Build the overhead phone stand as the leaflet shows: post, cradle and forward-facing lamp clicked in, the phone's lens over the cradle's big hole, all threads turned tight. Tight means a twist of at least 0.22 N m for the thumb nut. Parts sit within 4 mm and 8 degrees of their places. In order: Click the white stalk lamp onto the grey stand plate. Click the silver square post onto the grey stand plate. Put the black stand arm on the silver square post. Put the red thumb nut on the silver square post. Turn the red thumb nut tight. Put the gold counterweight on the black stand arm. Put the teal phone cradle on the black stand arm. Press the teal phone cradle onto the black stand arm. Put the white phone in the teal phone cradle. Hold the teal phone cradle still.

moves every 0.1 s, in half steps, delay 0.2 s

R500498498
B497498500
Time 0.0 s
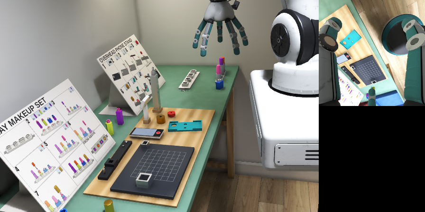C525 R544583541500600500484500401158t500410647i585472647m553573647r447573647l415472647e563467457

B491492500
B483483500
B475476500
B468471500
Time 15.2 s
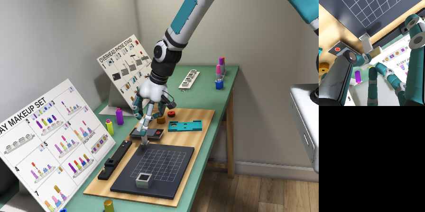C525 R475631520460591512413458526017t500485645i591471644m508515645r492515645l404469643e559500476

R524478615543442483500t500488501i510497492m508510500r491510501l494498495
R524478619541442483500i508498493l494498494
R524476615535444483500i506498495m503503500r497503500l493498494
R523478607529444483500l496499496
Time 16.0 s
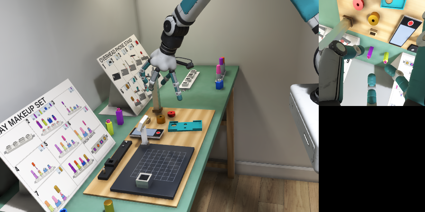C525 R485619562462589527420483443056t500464646i613463629m521529646r479529646l390465632e566503488

R517486602510444492500l496499496
R507506592510450494500
R496524568508464496500
R487532536504482500500l498499497
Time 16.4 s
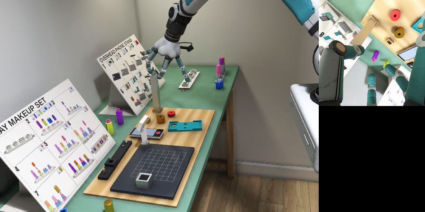C525 R489615586460590518453496412056t500464646i613463629m521529646r479529646l390465632e566512501

R488526510
R496512500
Rl498499498
R502498498l498499498
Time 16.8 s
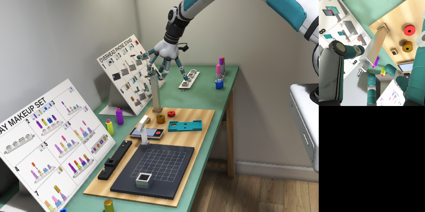C525 R487622596458590513469499405056t500464646i613463629m521529646r479529646l391465633e564523510

hold
R498506498t500503500m499498500r502498500l495498495
R490522500t500506500m496495500r504495500
R484534502502500500500t500509500m495493500r506493500
R482534505t500511500m493491500r506491500l496499496
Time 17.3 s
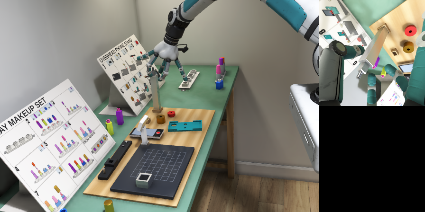C525 R487623597458590514468500405055t500465646i613463629m521528646r479529646l392465634e563524510

R486528502t500511500m493491500r507491500
R490520502t500511500m493491500r507490500
R496510500t500510495i498501501m495493496r505493496l497499498
Rt500524483i495502504m488482486r513482486l500500499
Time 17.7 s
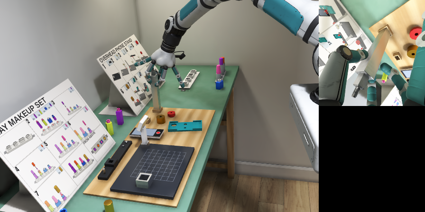C525 R483630598459590514468500405032t500477647i613463629m514520647r485520647l391464632e560530512

Rt500536468i494502505m482472474r519472474l503501502
R500498498t500538466i494502505m481470473r519470473l506502505
Ri494502505l506502505
Rt500536468i494502504m484469474r516469474l506502505
